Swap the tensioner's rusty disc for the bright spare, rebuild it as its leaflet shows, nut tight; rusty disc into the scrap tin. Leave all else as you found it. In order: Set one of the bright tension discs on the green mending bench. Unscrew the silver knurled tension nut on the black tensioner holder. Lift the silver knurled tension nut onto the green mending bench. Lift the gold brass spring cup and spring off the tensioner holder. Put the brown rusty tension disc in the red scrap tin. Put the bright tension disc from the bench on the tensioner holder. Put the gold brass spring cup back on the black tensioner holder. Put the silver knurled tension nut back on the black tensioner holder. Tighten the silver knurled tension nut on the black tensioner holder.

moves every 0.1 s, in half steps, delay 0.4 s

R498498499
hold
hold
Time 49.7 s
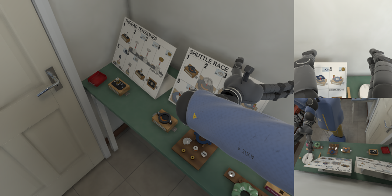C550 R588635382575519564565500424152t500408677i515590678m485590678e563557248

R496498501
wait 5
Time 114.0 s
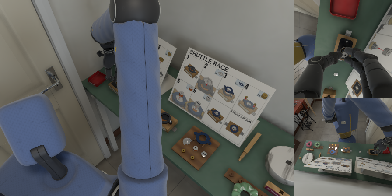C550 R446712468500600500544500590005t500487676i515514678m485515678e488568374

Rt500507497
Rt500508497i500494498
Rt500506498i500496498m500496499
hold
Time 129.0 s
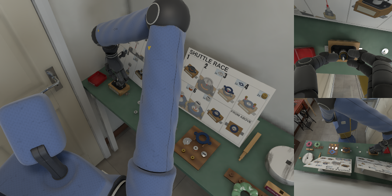C550 R446721470500600500571500429022t500477659i515521660m485521660e509583388

Rt500499500i500495500m500501500
Rt500501499i500499499m500499499
Rt500502498m500498498
Rt500502499
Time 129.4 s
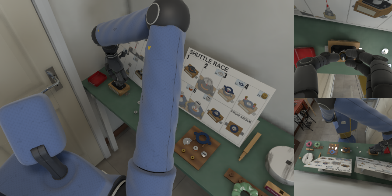C550 R446721470500600500571500429013t500480659i515515660m485516660e509583388

R499492497
R499486497
R498474499
R498464499
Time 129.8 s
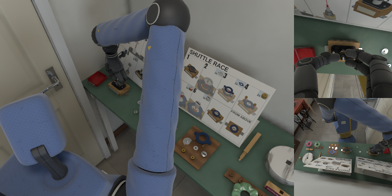C550 R446721470500600500571500429013t500480658i515514660m485517660e509583388

R498464499t500502499i500499499m500497499
R498468499
R498480499i500499500
hold
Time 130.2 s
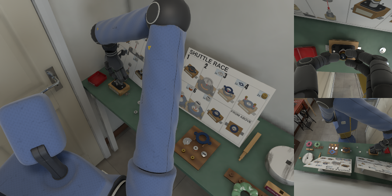C550 R446717470500600500570500429013t500480658i515515660m485516660e509582386

hold
hold
Ri500498499
hold
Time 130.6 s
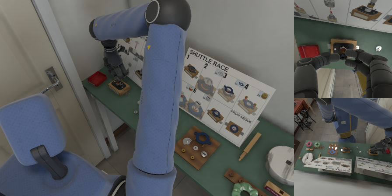C550 R446711470499600500571501429013t500480658i515515659m485516660e508579384

hold
R502490486
R505486472500496500500
R511492451500492500500
R518504432499490497500
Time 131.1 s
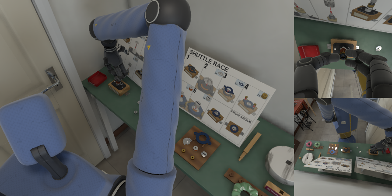C550 R446712470500600500571500429013t500480658i515514660m485516660e508579384

R520514425498492499500e534484471
R518522424500494500500t500503499m500496499e539490477
R519534428500496500500e538500487
R516542436
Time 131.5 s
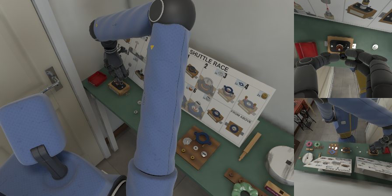C550 R448710464500600500573500431013t500480658i515514660m485516660e512576380

R513544447
R508540461
R504538476
R502536488
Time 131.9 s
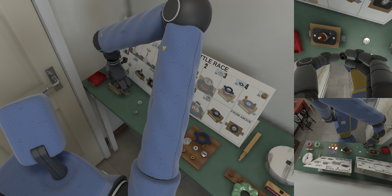C550 R452715448500600501576500435013t500480659i515514660m485516661e520573374

R500536494
R499532497
R498524499e493512517
R496514499e493508510
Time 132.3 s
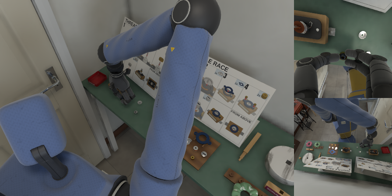C550 R455725439500600500576500435012t500480659i515514660m485516661e525576376

R496508499
R498506499
hold
R498502499
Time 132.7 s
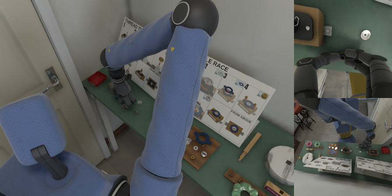C550 R455732438500600500576500435012t500480659i515514660m485516661e524580379

hold
hold
hold
R498500499t500501500i500499500m500498499
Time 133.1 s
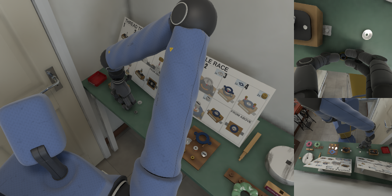C550 R455734438500600500576500435012t500480658i515514660m485516661e524580380

R498498499t500500501i500499500m500499500
Rt500498500i500502500m500502500
R498494499t500497500i500503500m500503500
R498472499t500495500i500505500m500505500
R498446499i500508500m500507500
R497428497
R496420501502498501500m500503499e500462456
R494426513510500501500
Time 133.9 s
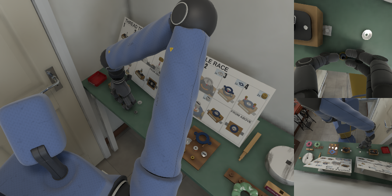C550 R455733438500600500576500435017t500478659i515516660m485518661e524580380

R491436522520502504500
R488452532527502507500
R486462544533504508500
R480466561529506507500
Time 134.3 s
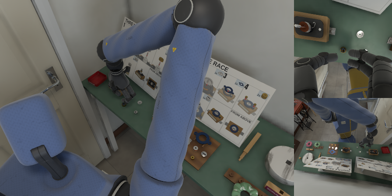C550 R455717439499600502576502435026t500475659i515523660m485524660e525573371

R474466576520506504500e484502510
R473476577496506499500e455510536
R476490568475506494500e435520557
R480504557468504494500e426528567
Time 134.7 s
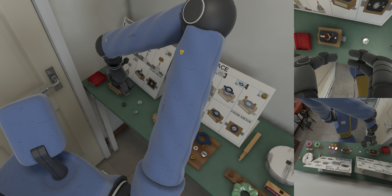C550 R453707448495597523574519435026t500475659i515523660m485524660e529569364

R483518547468504494500
R488532530478502495500
R493548517487502496500
R496558505
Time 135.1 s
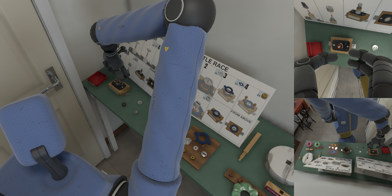C550 R448703464497599515571512431026t500475659i515523660m485524660e520571371

R497558501500500500500
R500548500
R501534498
R499516497
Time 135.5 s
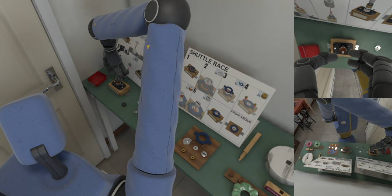C550 R446710469500600500570500429026t500475659i515523660m485524660e508578383

hold
hold
hold
hold
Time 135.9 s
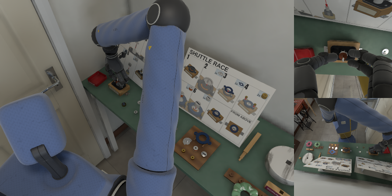C550 R447722470500600500570500429026t500475659i515523660m485524660e509584389

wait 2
R496498499t500507500i500495500m500495500
R496498501
Ri500495500m500495500
Rt500503500i500495500m500495500
Rt500502500i500495500m500495500
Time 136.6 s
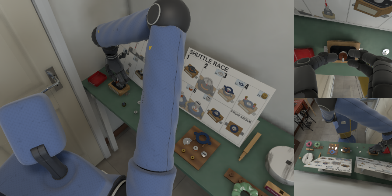C550 R446722470500600500570500429026t500475659i515523660m485524660e509584389

Rt500503500i500495500m500495500
Rt500503500i500495500m500495500
Rt500499500i500495500m500495500
Ri500495500m500494500
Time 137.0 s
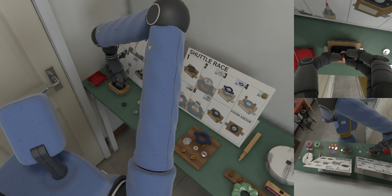C550 R446722470500600500570500429013t500482659i515517660m485517660e509584389

Ri500494499m500494499
Rm500494499
Rt500503499i500498499m500498499
Rt500505498i500498498m500498498
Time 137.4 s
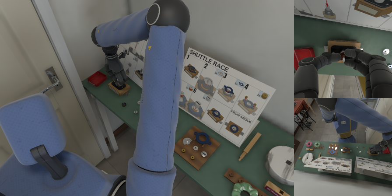C550 R446722470500600500570500429008t500482659i515512661m485513661e509584389

hold
R497496501t500505498i500496498m500496498
R497488501
R498474499
R498458499e491482482
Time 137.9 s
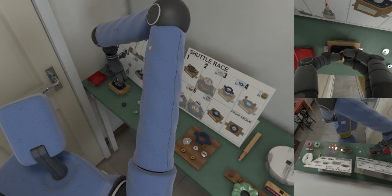C550 R446722470500600500570500429007t500482659i515511661m485512661e509584389

R498452499
R496458499t500503499i500497498m500496498
R498472499
R498488499
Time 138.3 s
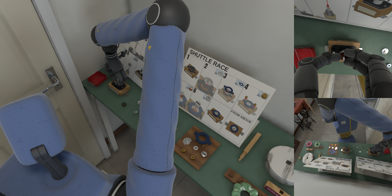C550 R446720470500600500570500429006t500483659i515511661m485513661e509583388

hold
hold
hold
hold
